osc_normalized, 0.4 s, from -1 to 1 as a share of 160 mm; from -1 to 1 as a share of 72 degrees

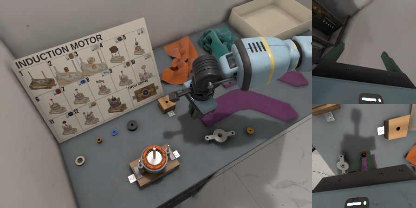R 327 -546 888, 1 0 -100, 62 -78 1, 15. L 171 197 652, 63 -16 -76, 18 98 -6, 110. Base. Camera 400 -170 1507, 8 -54 -84, -99 -15 0

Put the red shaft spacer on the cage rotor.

[0.238, 0.418, 0.299, 0.002, 0.005, -0.001, 0.88, 0.000, 0.000, 0.000, 0.000, 0.000, 0.000, -1.00, 0.000, 0.000, 0.000]
